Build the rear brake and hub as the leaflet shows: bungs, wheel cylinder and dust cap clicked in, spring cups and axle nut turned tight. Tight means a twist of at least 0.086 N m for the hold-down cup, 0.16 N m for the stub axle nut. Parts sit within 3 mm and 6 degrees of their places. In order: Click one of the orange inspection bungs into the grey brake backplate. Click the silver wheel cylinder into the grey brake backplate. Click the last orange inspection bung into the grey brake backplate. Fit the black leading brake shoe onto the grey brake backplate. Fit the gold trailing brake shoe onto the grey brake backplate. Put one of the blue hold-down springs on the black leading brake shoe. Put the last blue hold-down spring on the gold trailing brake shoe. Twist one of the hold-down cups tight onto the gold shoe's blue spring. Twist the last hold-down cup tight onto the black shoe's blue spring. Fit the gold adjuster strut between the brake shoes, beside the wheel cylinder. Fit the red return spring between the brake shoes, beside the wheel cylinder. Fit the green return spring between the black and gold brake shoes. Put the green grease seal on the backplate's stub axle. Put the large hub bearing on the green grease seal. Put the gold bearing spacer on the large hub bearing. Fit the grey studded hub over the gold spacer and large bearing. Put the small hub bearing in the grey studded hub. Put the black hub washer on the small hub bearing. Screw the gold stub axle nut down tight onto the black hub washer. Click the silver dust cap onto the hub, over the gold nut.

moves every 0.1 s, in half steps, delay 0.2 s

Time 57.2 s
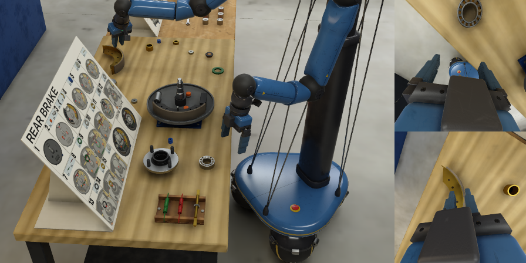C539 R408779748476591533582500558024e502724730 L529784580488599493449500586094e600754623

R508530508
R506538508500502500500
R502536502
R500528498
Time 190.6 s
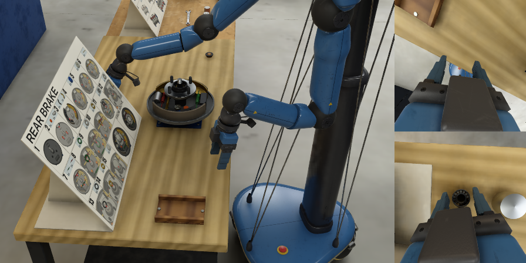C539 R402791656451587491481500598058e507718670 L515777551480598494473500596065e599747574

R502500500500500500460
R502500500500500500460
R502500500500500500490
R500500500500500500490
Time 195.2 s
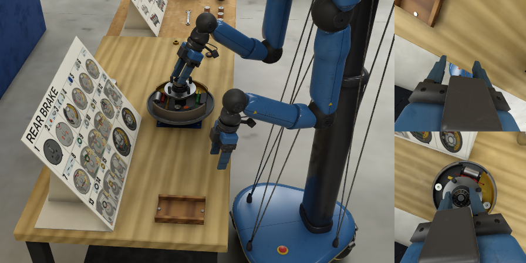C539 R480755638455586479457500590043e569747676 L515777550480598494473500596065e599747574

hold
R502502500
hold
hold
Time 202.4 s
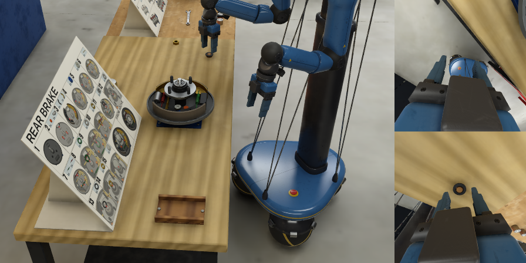C539 R511787750500600500435500576053e589746758 L552776618482598489449500586065e627747662

hold
hold
hold
hold
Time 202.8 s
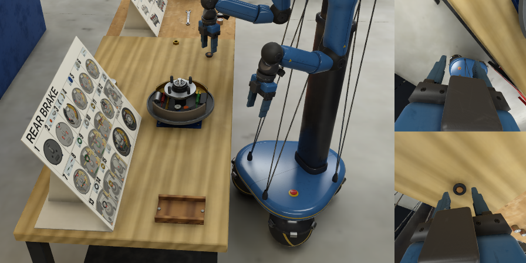C539 R511787750500600500435500576053e589746757 L552777618482598489449500586065e627747662

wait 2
R502518498
R503536497
R502532498
R500516500
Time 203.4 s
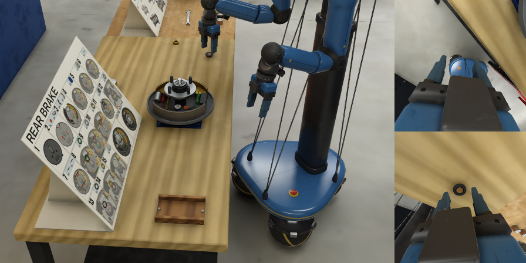C539 R511789750500600500435500576053e589746758 L552777618482598489449500586065e627747662

R500506500
hold
hold
hold
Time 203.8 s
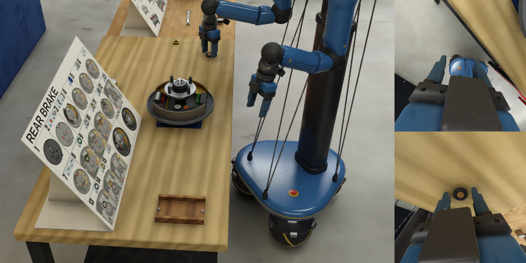C539 R512794750500600500435500576053e590746758 L552777618482598489449500586065e627747662

R500500500500500500460
R500500500500500500460
R500500500500500500460
hold
R500498500500500500460
R500498500500500500464
hold
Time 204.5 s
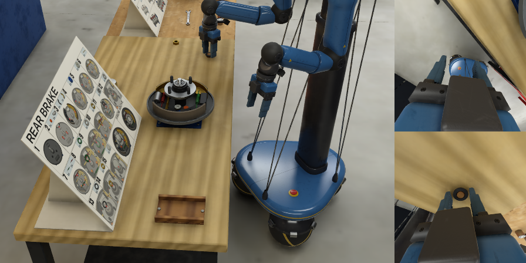C539 R512794750500600500435500576036e590746758 L552777618482598489449500586065e627747662

hold
R500500500
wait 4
R500480500
R497460495
R491444467500496502500
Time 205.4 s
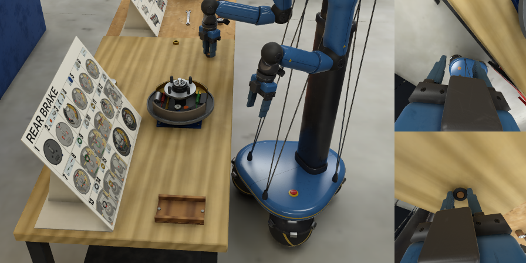C539 R512794750500600500435500576034e590746758 L552777618482598489449500586065e627747662

R482438434499494506500
R472446406495494511500
R466456388493492515500
R464458379488492516500
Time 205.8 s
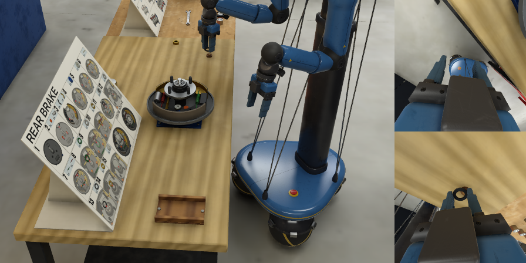C539 R510783743498600500433498574034e586747758 L552776618482598489449500586065e627747662

R464458377486492515500
R466460378487492511500
R466460379490492508500
R466458379490490506500
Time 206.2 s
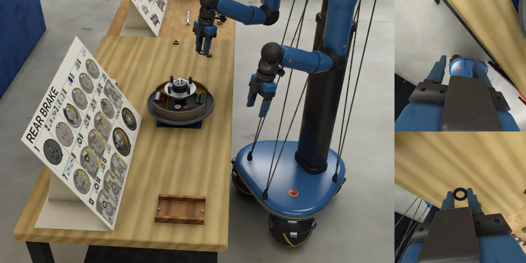C539 R502773717486599493430495571034e574747756 L552777618482598489449500586065e627747662

R468458378493490503500
R470460378496492499500
R470460380498492498500
R469460382499492496500
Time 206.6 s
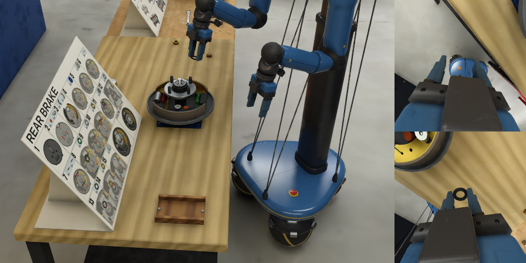C539 R495764691483598487425496566034e559745743 L552776618482598489449500586065e627747662

R469460382501492494500
R470460387506492493500
R473462391508492492500
R476474404513492487500
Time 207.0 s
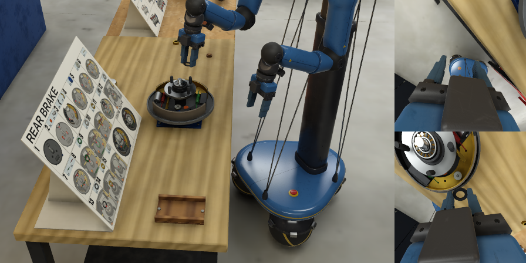C539 R488756665487598486421498562034e545736724 L552777618482598489449500586065e627747662

R483486422518494484500
R489500448515496487500
R492514472508498494500
R496518489
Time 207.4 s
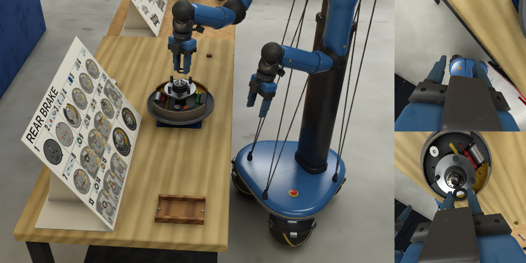C539 R483750644497600497418500557034e533718705 L552777617482598489449500586065e627747662

R498512498
R500506502
hold
R500500500
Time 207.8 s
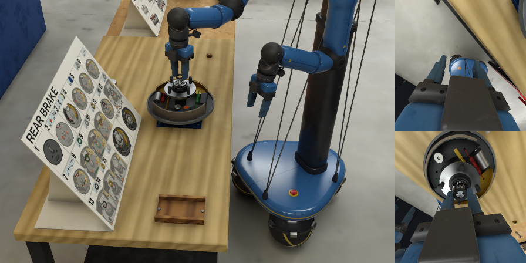C539 R482753640500600500417500556034e531713701 L552777618482598489449500586065e627747662

hold
hold
hold
hold
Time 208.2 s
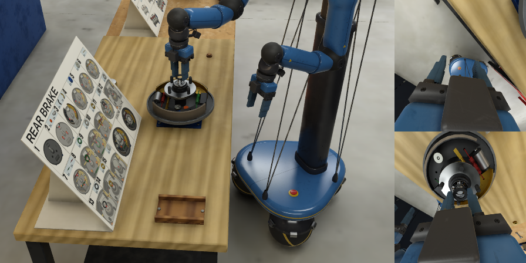C539 R482754640500600500417500556034e531714701 L552777617482598489449500586065e627747662

R499500496
R497502493
R497506493
R498512498
R500514500
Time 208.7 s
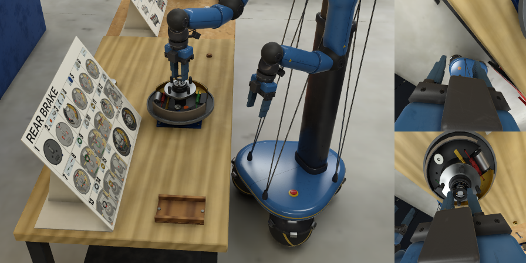C539 R482754639500600500417500556034e531713700 L552777618482598489449500586065e627747662

R500516502
R500516500
R502514500
R502508500
